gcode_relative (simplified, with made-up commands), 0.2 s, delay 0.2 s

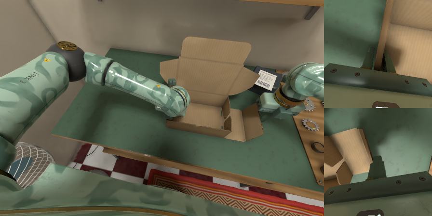R 465 -309 74, 1 -3 -100, 0 -100 3, 0. L 460 50 22, 41 10 -91, -2 -99 -12, 21. Base. Head 12 57. Camera 139 15 530, 54 11 -83, 21 -98 0

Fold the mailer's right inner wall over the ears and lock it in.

T1 G91 G1 X0.2 Y9.8 Z0.3 A5.5 B0.2 C0.0 S0.3
